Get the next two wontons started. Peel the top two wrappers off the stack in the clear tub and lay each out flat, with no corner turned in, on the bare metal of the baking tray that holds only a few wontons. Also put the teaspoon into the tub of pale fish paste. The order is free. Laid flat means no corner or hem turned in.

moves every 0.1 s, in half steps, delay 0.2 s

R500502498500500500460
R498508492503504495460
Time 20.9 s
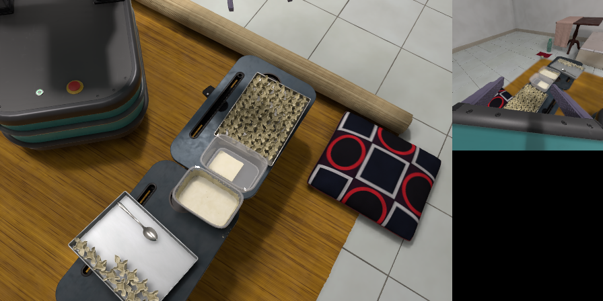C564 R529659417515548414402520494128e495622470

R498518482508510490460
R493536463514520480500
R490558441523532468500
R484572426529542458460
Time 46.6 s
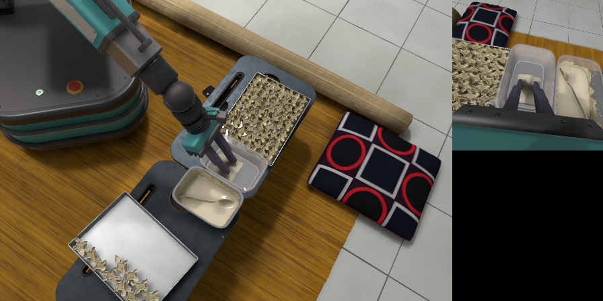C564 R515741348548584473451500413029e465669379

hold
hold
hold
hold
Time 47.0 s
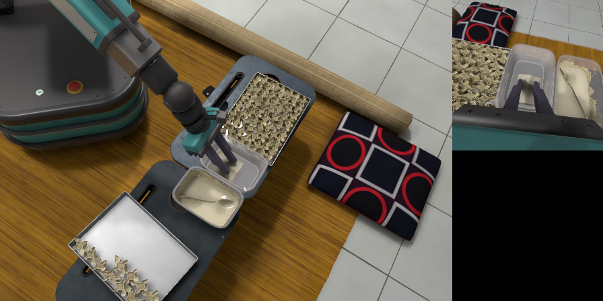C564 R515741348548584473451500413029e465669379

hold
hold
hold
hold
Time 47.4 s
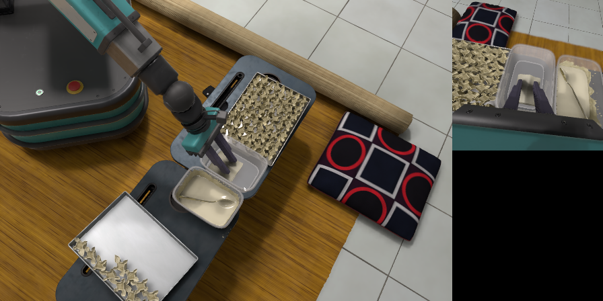C564 R515741348548584473451500413029e465669379

hold
hold
hold
hold
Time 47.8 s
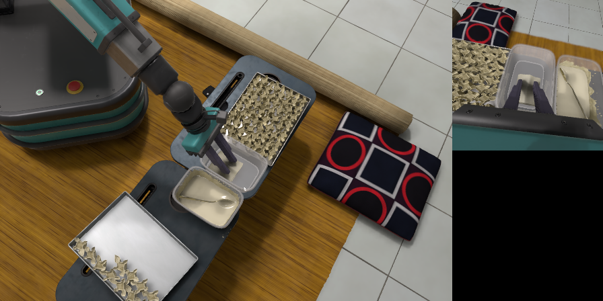C564 R515741348548584473451500413029e465669379

hold
hold
hold
hold
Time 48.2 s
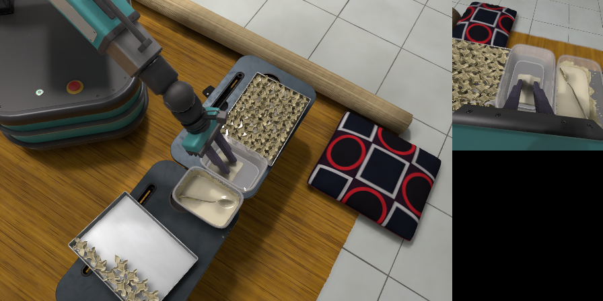C564 R515741348548584473451500413029e465669379

hold
hold
hold
hold
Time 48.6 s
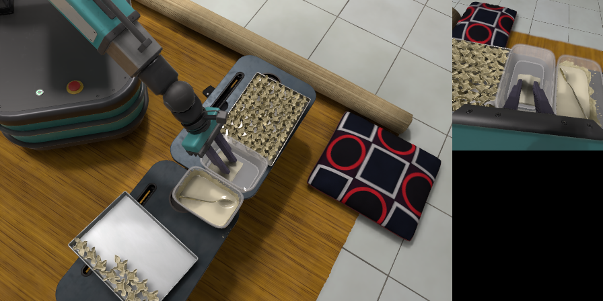C564 R515741348548584473451500413029e465669379

hold
hold
R500502500500500500490
hold
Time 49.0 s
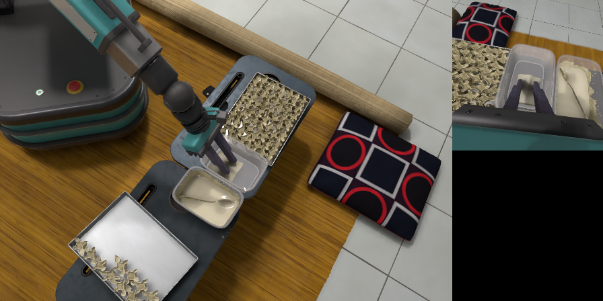C564 R515741348548584473451500413029e465669379

hold
hold
R500502498500500500497
hold
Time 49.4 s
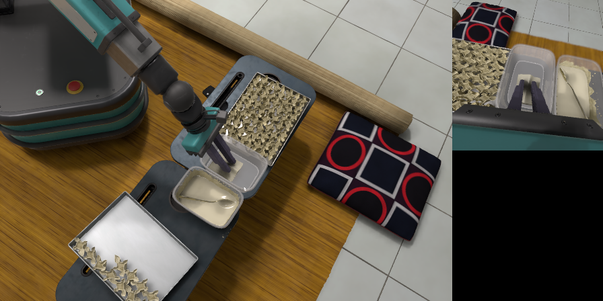C564 R515740348548584473451500413020e465669379

hold
hold
R502504500502500500493
R502502500
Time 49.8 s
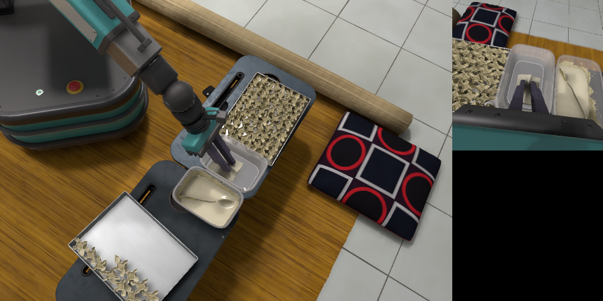C564 R515740348548584473451500413017e465669379

R500502500500500500497
hold
R500502500500500500497
hold
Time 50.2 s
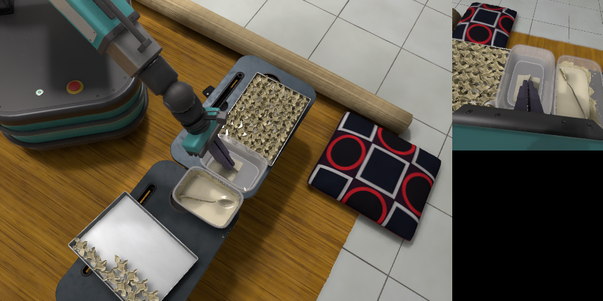C564 R515740348548584474451500413003e465669379

hold
R500504500500500500504
hold
hold
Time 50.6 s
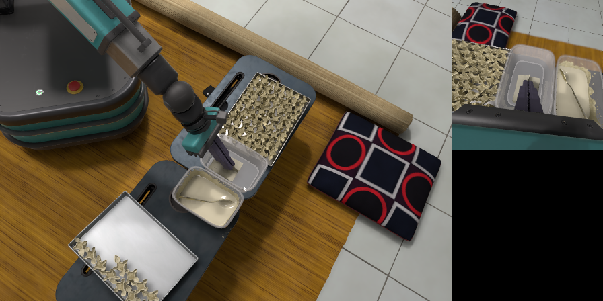C564 R515740348548584473451500413002e465669379

hold
hold
hold
hold
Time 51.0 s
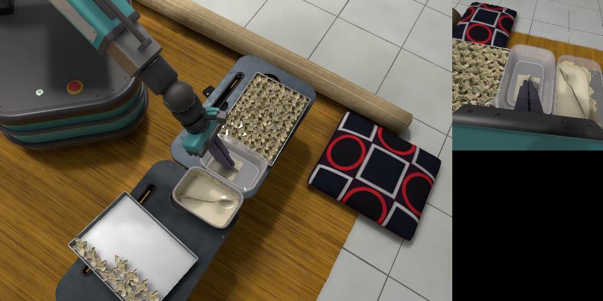C564 R515740348548584473451500413002e465669379

R500492500
R500480500
R500476500
R500478500
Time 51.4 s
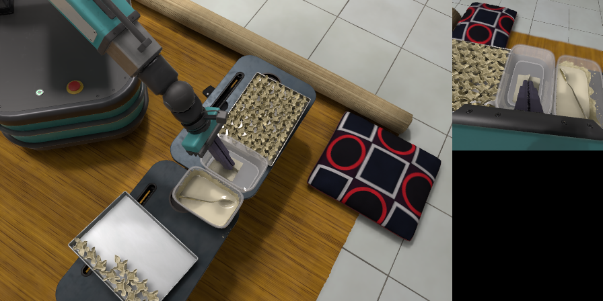C564 R515740348548584473451500413002e465669379

R500488498
hold
hold
hold
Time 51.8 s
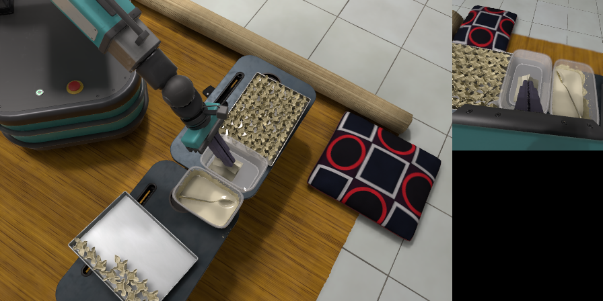C564 R515735348548584473451500413002e465664379

hold
R500490500
R500476500
R500450500
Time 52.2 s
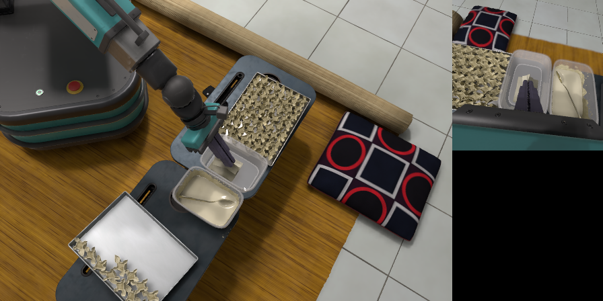C564 R515735348548584473451500413002e465664379

R499432494
R487428470500502500500
R474440443500504500500
R463466416500508502500
